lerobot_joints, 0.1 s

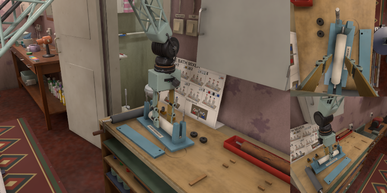R joints -5 44 101 0 34 105, 817 69 73, 1 0 -100, -98 18 0, 58. Torso joints 164. Base. Camera 151 -632 591, 58 72 -38, 78 -62 0
{"j1.pos": -5.0, "j2.pos": 44.4, "j3.pos": 101.4, "j4.pos": 0.2, "j5.pos": 33.9, "j6.pos": 105.3, "grip.pos": 33, "t1.pos": 164.3, "forward.pos": 0.0, "left.pos": 0.0, "turn_left.pos": 0.0}

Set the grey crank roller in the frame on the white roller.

{"j1.pos": -4.9, "j2.pos": 43.9, "j3.pos": 101.4, "j4.pos": 0.4, "j5.pos": 34.4, "j6.pos": 105.1, "grip.pos": 33, "t1.pos": 164.3, "forward.pos": 0.1, "left.pos": 0.2, "turn_left.pos": 0.0}
